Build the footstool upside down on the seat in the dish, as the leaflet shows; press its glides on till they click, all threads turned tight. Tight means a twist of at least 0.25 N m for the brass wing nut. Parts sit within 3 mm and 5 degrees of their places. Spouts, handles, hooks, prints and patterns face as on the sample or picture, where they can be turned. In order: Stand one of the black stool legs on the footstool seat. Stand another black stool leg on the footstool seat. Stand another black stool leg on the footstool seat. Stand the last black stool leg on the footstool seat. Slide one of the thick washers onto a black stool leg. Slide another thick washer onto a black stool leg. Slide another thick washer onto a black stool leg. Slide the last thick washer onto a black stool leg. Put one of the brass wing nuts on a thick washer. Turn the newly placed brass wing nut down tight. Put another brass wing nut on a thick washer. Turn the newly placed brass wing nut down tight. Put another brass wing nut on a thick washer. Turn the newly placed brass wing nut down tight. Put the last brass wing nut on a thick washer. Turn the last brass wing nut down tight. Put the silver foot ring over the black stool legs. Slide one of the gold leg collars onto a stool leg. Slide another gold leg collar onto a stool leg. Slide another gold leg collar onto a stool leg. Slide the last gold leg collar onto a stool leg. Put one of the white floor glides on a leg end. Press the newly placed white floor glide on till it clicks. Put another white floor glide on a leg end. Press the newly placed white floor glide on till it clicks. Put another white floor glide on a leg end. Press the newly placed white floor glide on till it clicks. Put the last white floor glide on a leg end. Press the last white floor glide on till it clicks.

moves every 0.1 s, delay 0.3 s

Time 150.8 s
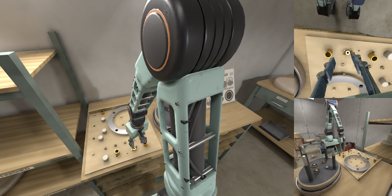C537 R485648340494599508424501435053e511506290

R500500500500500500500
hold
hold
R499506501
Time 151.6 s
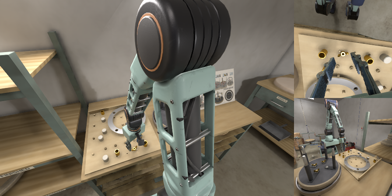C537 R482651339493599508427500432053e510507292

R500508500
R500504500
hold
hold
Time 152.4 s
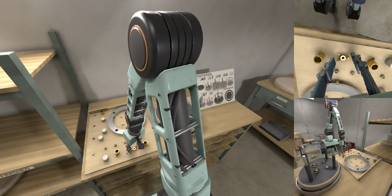C537 R482658339493599508427500431053e506510299

R500500500500500500490
R500500500500500500490
R500500500500500500490
hold
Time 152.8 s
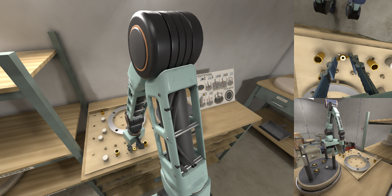C537 R482658339493599508427500431040e506510299

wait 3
R501490502
R504479506
R513472517
R522470528
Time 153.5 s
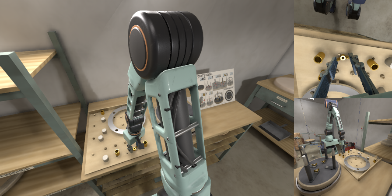C537 R482658339493599508427500431040e506510299

R528472538
R532475543
R535479546
R536483546501501499500
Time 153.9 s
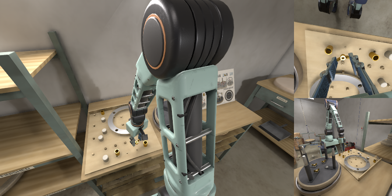C537 R486649344493599508427500431040e513507293

R538486547501502499500
R539489546e505510523
R540492545501502500500
R541495544501503500500
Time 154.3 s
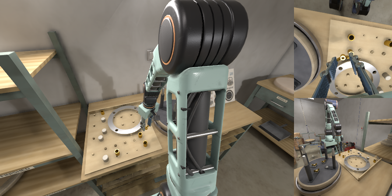C537 R502638366493599507427500432040e518507297

R543497543
R544498543501502500500
R541499540501502500500
R537500535501502499500
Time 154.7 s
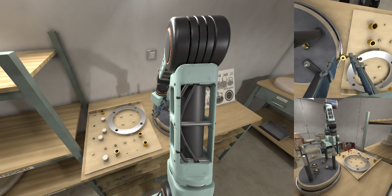C537 R520634385493599507425500434040e521512308

R531502529
R524503522
R515503515
R508503508
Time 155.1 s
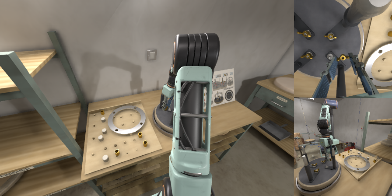C537 R537633402493599507423500436040e528521321

R503502504
R501501501
hold
hold
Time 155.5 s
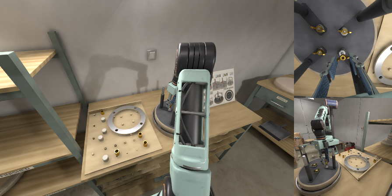C537 R545635409494599508423500436040e531526326

R499502500
R498505501
R498506500
R499506500
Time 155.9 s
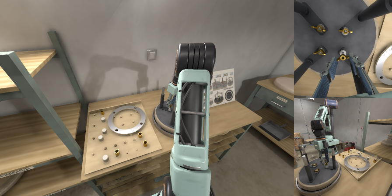C537 R545635409494599508423501436040e531526327

R500505500
R500506500
R500506500
R500506500
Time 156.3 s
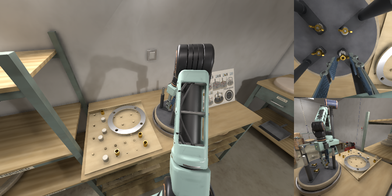C537 R545638410494599508423501436040e531527328

R500505500
R500504500
hold
hold
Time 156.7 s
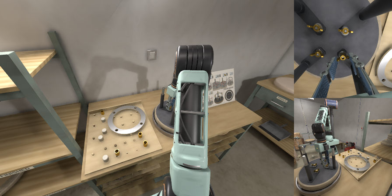C537 R545640410494599508423501436040e531528328

R500502500499500499511
hold
hold
hold
R500495500
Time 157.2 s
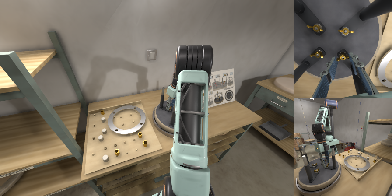C537 R545640410494599508423501436040e531528329

R500487500
R500485499502493500500
R502492497504481499500
R504499496505472498500
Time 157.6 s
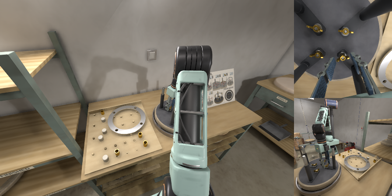C537 R545641409495600508423501436051e531528329

R503500496505469498500
R503500495506469498500
R504500495506469499500
R504500495506468500500
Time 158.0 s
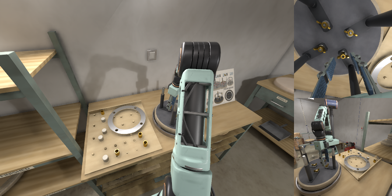C537 R545636409494599510436504423051e534525325

R504500496506469501500
R504500496505469501500
R505500496505469502500
R505501496505469503500
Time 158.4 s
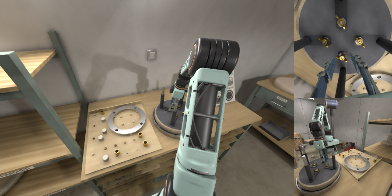C537 R547636406489598516484514402051e541523321

R505501496505469504500
R503500498504476503460
R502500499502489501460
R500500499500497500460
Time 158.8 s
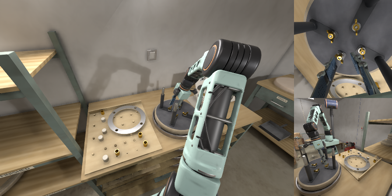C537 R549637405478596516530522407051e551524319

R499500500500500500460
hold
R500500500
hold
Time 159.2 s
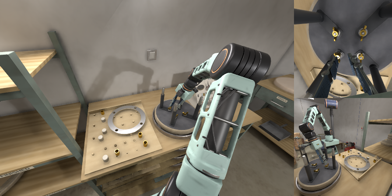C537 R550637404473595513549526417027e556526319

hold
R498506499
R495516497
R488518496
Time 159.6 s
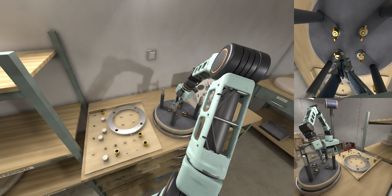C537 R550637404473595514548526416000e556526319

R479510497
R474502505
R478499517
R487500526
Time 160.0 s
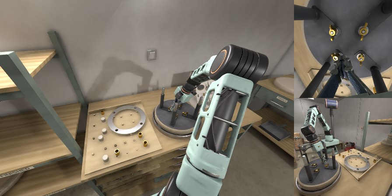C537 R548641403472595514548526416000e556527320

R498500529e496516519
R513501525e501517516
R523500520
R529500509
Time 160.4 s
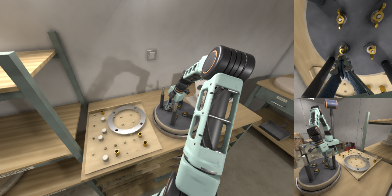C537 R539642409473595513549526416000e552529324

R527501492
R521501478
R513500471
R502500471
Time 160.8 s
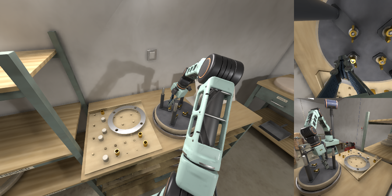C537 R545642417472595513548526416000e554536329

R486500476
R474501485
R470500496
R473500510
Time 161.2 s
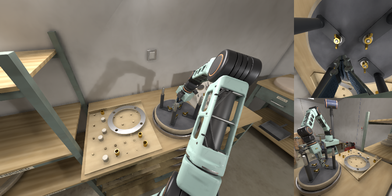C537 R552642408473595514548526416000e557530322

R478500522
R489500528
R505500528
R519501522
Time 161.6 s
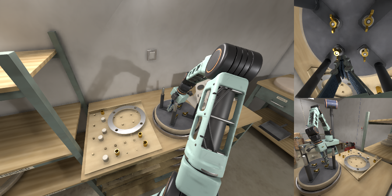C537 R542642403473595514548526416000e553527322

R527501516
R530500504
R526501487
R517500474
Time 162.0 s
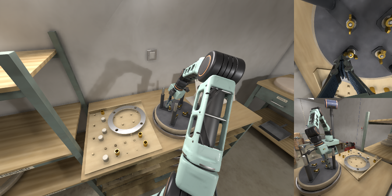C537 R541642415473595513549525416000e553534329

R508500470
R495500472
R480500478
R472501488
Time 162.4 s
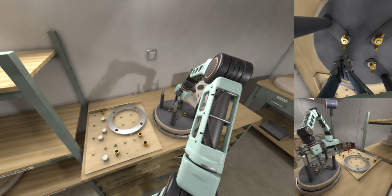C537 R552643411473595514548526416000e557533326

R471500503
R476500517
R481501525
R492500528
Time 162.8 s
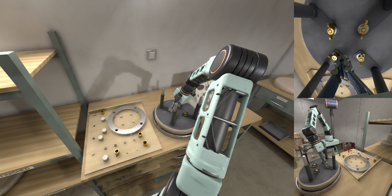C537 R546643402473595514548526416000e555527320

R510501525
R524500519
R530500511
R529501497
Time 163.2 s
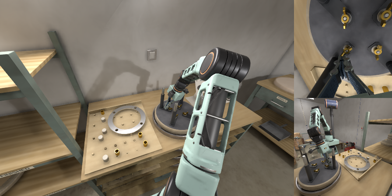C537 R538643411473595513549526416000e552531326

R524501482e508492489
R513500474
R501500471
R488500474
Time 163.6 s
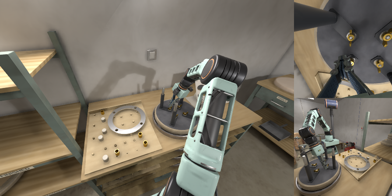C537 R549643415472595513548526416000e556536328

R477500480
R472500492
R473500509
R479501522
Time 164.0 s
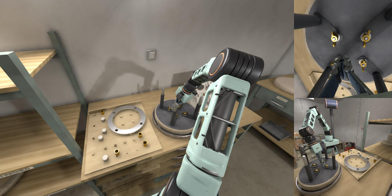C537 R551643406473595514548526416000e556529321

R486501528
R498500529
R514500524
R526500514
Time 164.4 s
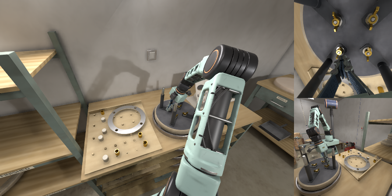C537 R540643406473595514548526416000e552529323

R531500505
R528501491
R523501479
R511501472
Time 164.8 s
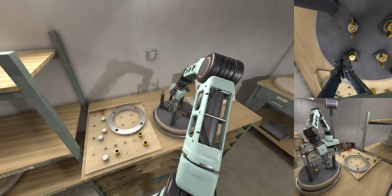C537 R544643416473595513548525416000e554535329

R495500472
R481499478
R473500485
R475495491497497497500
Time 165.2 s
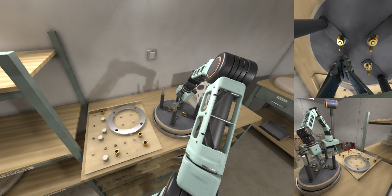C537 R553643409473595514548526416000e558532324

R486484498495494490500
R497482509494492486534
R505489523494491484500
R508499525495493488500
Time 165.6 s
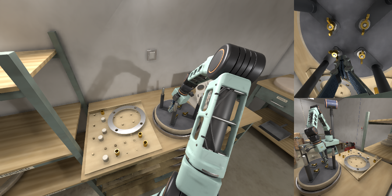C537 R545643402473595514549526417000e553526320

R504501514498496494500
hold
hold
hold
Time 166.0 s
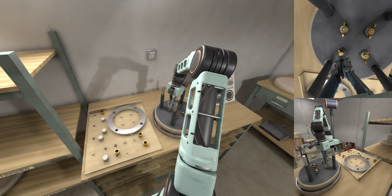C537 R544638408492600503562508422000e544530328

hold
hold
hold
R500508500500499500500
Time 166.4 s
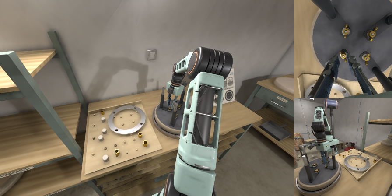C537 R545638410495600502564505423028e543530328

R500515499500498500500
R500515499500498500500
R500510499
R499505500
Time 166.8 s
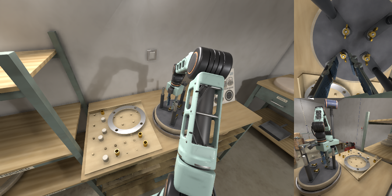C537 R545639410495600503564505423034e543530329

R500502500
hold
R500499500500500500466
hold
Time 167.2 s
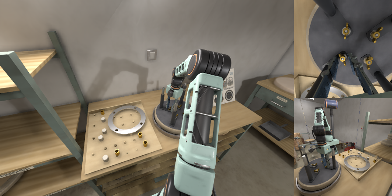C537 R545644409495600502565505424034e544532330

hold
R500500500
hold
hold
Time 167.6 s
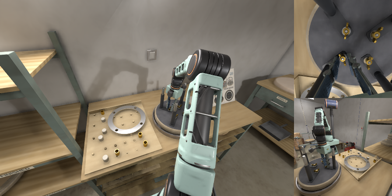C537 R545644409495600502565505424022e544532330

R500500500500503500500
R500500500499521501500
R501500500498540502500
R501500500498546502500
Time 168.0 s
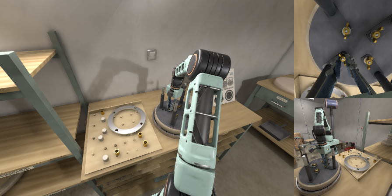C537 R545644409495600502565505424016e544532330

R501500500498542501500
R501500500498534501500e486499502
R501500499498526501500
R501500499499515500500
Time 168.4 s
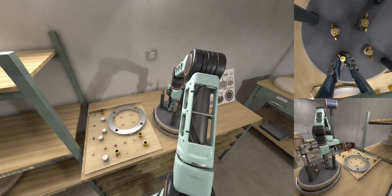C537 R545644409494600503524504403016e540531331

hold
hold
R501500499500502500516
hold
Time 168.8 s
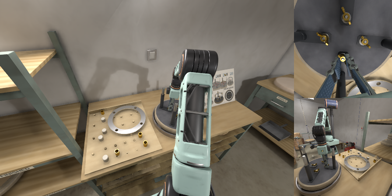C537 R545644410494600503487502401016e536531331

hold
hold
R499499500
R499490500
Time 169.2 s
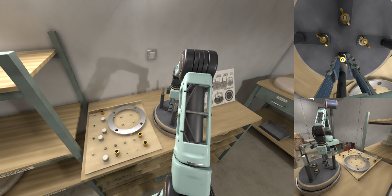C537 R545644409495600503486502401022e536531331

R499479499
R496469494
R492467486500500500520
R482472472
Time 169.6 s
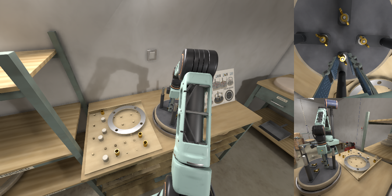C537 R545643409495600503485502401032e536530331

R471483461499499499500
R461496461499498499500
R453506466499498499500
R449513475498498499500
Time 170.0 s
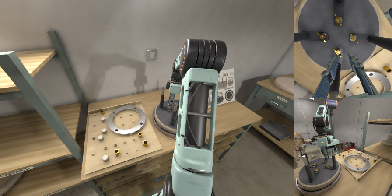C537 R541629403495600503485503401042e533522321

R446516480498498499500
R445518483499498499500
R445518484499498499500
R445518484499497499500
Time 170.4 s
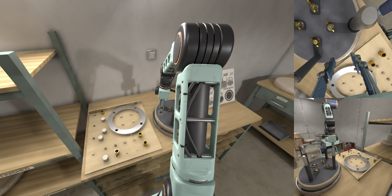C537 R521630389496600502488502401052e525514312

R445518484499497499500
R446518482499498499500
R447517481
R451516482499498500500
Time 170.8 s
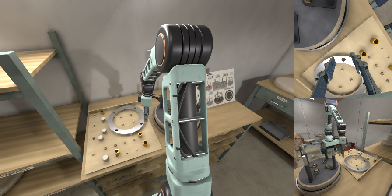C537 R497638381499600501491501400052e516515312

R456514483
R464512486500499500500
R472509488
R481506492
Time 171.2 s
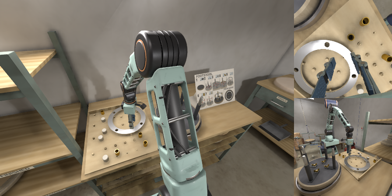C537 R475646373500600500494500400052e505518314

R490504496
R496502498
hold
hold
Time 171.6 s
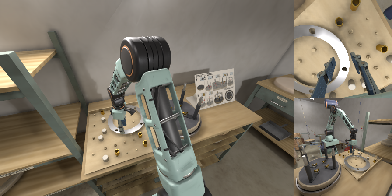C537 R462650368501600500495500400052e499521315

hold
R500507502
R500515503500500501500
R501519502
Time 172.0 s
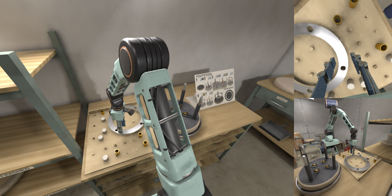C537 R461651368500600500495500400052e498521315

R501518501
R500514500
R500509500
R500504500
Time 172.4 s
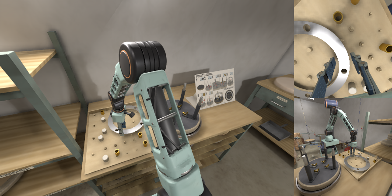C537 R461657368500600500495500400052e497523318

hold
hold
R500500500500500500460
R500500500500500500460
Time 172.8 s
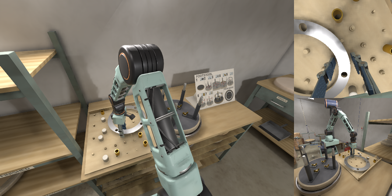C537 R461660368500600500495500400052e496525320

R500500500500500500460
R500500500500500500460
hold
hold
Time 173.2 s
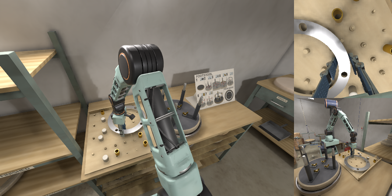C537 R461660369500600500495500400038e496525320

hold
hold
R500493500
R500485500
